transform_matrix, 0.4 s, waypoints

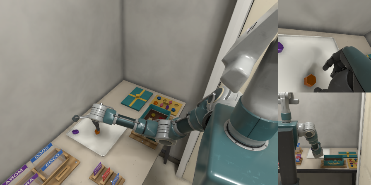R 613 -223 867, -1 0 -100, 64 -77 0, 26, tips 15 18 124, 15 75 126, 7 43 74, -10 40 66, -21 39 60. Base. Camera 170 287 1628, 29 -72 -63, -92 -40 4
matrix: 0.770 0.638 -0.006 0.613 0.638 -0.770 -0.001 -0.223 -0.005 -0.003 -1.000 0.867; gripper: 0.026; thumb: 0.015 0.018 0.124; index: 0.015 0.075 0.126; middle: 0.007 0.043 0.074; ring: -0.010 0.040 0.066; little: -0.021 0.039 0.060
base: 0.000 0.000 0.000

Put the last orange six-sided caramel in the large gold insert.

matrix: 0.768 0.641 -0.002 0.618 0.641 -0.768 0.000 -0.218 -0.001 -0.001 -1.000 0.842
